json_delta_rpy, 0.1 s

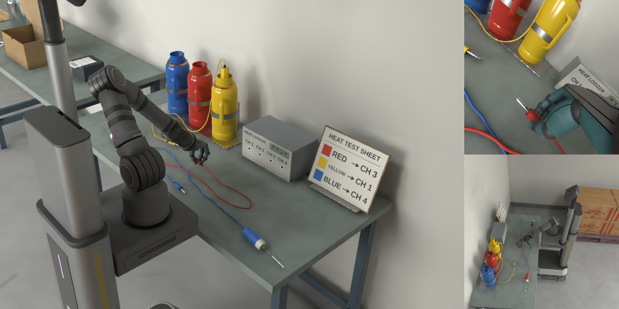R 413 213 44, 6 11 -99, 100 -1 6, 9, tips 12 28 104, 18 50 106, 3 51 105. Base. Camera -561 -1078 1083, 56 64 -53, 75 -66 1

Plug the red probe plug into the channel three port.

{"arm": {"position": {"x": 4.7, "y": -5.9, "z": 4.1}, "rotation": {"roll": 1.2, "pitch": -1.3, "yaw": -3.4}, "grip": 0.00}}
